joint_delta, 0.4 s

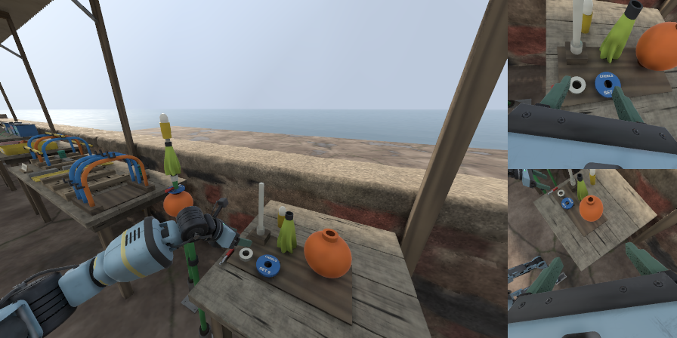R joints 13 134 33 90 -30 67 -42, 523 -291 492, 36 46 -81, 86 -50 10, 110. L joints 71 52 -39 107 -127 59 19, 625 275 157, 69 -30 -66, -38 -92 2, 73. Torso joints 380. Base. Head 24 20. Camera 209 38 584, 86 38 -34, 41 -91 0

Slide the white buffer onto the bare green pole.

L438448482420376433543500 B500500500
